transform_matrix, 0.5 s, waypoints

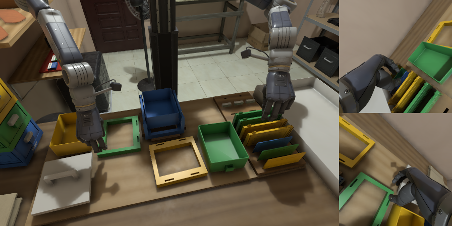R 546 -330 107, -20 0 -98, 98 -1 -20, 34, tips 15 22 125, 24 71 125, 6 71 126, -10 40 66, -21 39 59. L 610 223 182, 10 1 -100, -93 37 -9, 16, tips 15 -31 124, 24 -63 125, 6 -62 125, -10 -40 66, -22 -39 59. Base. Camera 980 -164 627, -70 12 -70, 19 98 -2
right matrix: 0.013 0.980 -0.201 0.546 1.000 -0.013 0.000 -0.330 -0.003 -0.201 -0.980 0.107; gripper: 0.034; thumb: 0.015 0.022 0.125; index: 0.024 0.071 0.125; middle: 0.006 0.071 0.126; ring: -0.010 0.040 0.066; little: -0.021 0.039 0.059
left matrix: -0.366 -0.925 0.098 0.610 -0.930 0.369 0.010 0.223 -0.045 -0.087 -0.995 0.182; gripper: 0.016; thumb: 0.015 -0.031 0.124; index: 0.024 -0.063 0.125; middle: 0.006 -0.062 0.125; ring: -0.010 -0.040 0.066; little: -0.022 -0.039 0.059
base: 0.000 0.000 0.000

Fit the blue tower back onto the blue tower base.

right index: 0.024 0.072 0.126; middle: 0.006 0.072 0.126
left matrix: -0.005 -0.992 0.125 0.652 -1.000 0.005 0.000 0.268 -0.001 -0.125 -0.992 0.134; index: 0.024 -0.063 0.126; little: -0.021 -0.039 0.059
